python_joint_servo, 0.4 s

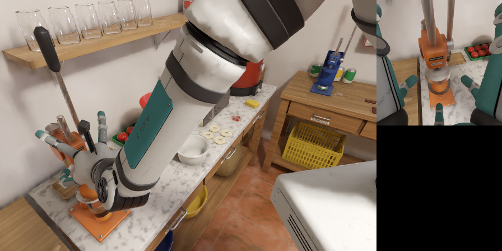R joints -78 41 108 -121 49 -61, 357 628 1224, 77 53 -37, 5 -62 -79, 158, tips 0 -118 127, 112 -36 129, 32 44 146, -60 83 140, -52 -17 147. Torso joints 938. Camera -75 423 1607, 80 -12 -59, -16 -99 -1
arm.servo_j([-1.362, 0.717, 1.882, -2.115, 0.847, -1.057])
arm.gripper.move(0.158)
arm.move_thumb(0.000, -0.118, 0.127)
arm.move_index(0.112, -0.036, 0.129)
arm.move_middle(0.032, 0.044, 0.146)
arm.move_ring(-0.060, 0.083, 0.140)
arm.move_little(-0.052, -0.017, 0.147)
torso.move(0.938)

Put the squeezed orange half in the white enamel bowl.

arm.servo_j([-1.391, 0.929, 1.831, -2.205, 0.948, -0.939])
arm.move_thumb(0.000, -0.119, 0.127)
arm.move_index(0.112, -0.037, 0.129)
arm.move_ring(-0.061, 0.083, 0.140)
arm.move_little(-0.053, -0.017, 0.146)
